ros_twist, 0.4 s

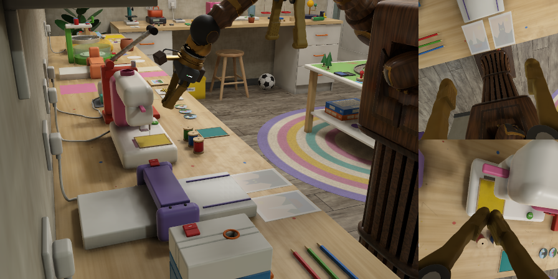R 646 -266 173, 38 -26 -89, -10 -97 24, 0. L 456 -27 363, 0 0 -100, 0 -100 0, 100. Camera 906 747 497, -32 -87 -38, -94 34 1

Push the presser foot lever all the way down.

right_twist: {linear: {x: 0.130, y: 0.011, z: 0.036}, angular: {x: -0.11, y: -0.04, z: -0.07}}
right_gripper: {position: 0.000}
left_twist: {linear: {x: 0.000, y: 0.000, z: 0.000}, angular: {x: 0.00, y: 0.00, z: 0.00}}
left_gripper: {position: 0.100}
